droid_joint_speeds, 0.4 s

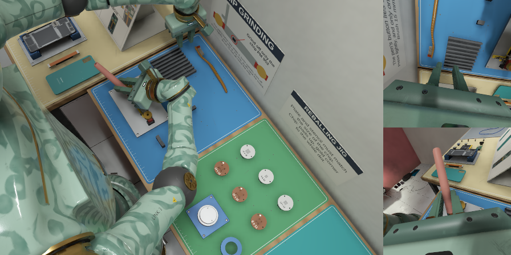R joints 48 -11 -76 48 -91 72 67, 307 229 85, -51 74 -44, 82 57 1, 19. L joints 58 29 -57 68 92 -110 -28, 547 250 102, -1 0 -100, -100 5 1, 27. Torso joints 405. Base. Camera 189 -283 990, 23 29 -93, 84 -55 3

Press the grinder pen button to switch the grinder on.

[0.00, 0.00, 0.00, 0.00, 0.00, 0.00, 0.00, 1.00, 0.00, 0.00, 0.00, 0.00, 0.00, 0.00, 0.00, 0.76, 0.000, 0.000, 0.000, 0.000]
